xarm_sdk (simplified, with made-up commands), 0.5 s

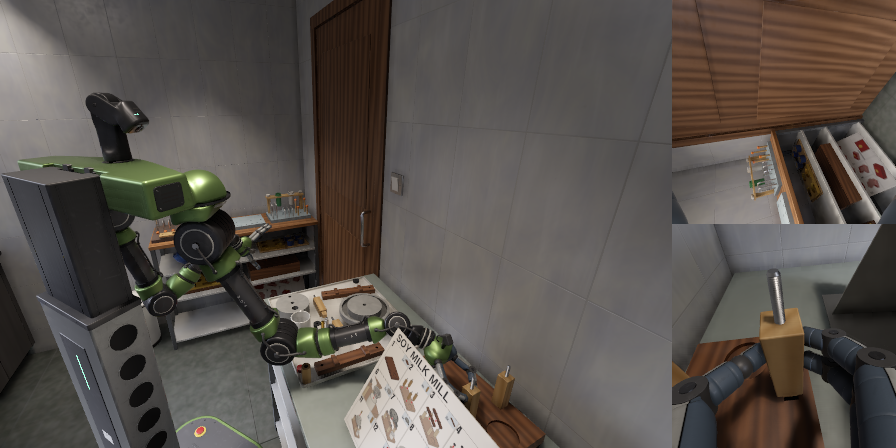R 255 -872 129, -56 -74 -37, -79 61 0, 23, tips 0 -20 144, 12 20 146, -12 20 146. L 598 57 187, 90 -28 -33, -30 14 -94, 126, tips 0 103 127, 12 -102 129, -12 -102 129. Base. Camera -405 -867 805, 82 45 -36, 48 -88 -1
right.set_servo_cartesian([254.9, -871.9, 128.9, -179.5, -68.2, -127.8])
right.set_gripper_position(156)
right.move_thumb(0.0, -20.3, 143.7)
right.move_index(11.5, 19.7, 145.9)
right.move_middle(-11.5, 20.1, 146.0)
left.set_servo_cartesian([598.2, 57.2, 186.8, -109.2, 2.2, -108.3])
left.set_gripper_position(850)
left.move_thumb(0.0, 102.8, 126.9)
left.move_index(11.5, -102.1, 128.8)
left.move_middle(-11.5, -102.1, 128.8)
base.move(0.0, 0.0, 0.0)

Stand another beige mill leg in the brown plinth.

right.set_servo_cartesian([253.6, -872.0, 97.2, -180.2, -68.2, -127.5])
right.set_gripper_position(57)
right.move_thumb(0.0, 10.7, 128.7)
right.move_index(11.5, -9.3, 131.9)
right.move_middle(-11.5, -7.8, 133.0)
left.set_servo_cartesian([597.8, 58.5, 187.1, -109.1, 2.2, -108.3])
left.move_thumb(0.0, 102.8, 127.1)
left.move_index(11.5, -102.4, 128.6)
left.move_middle(-11.5, -102.4, 128.6)
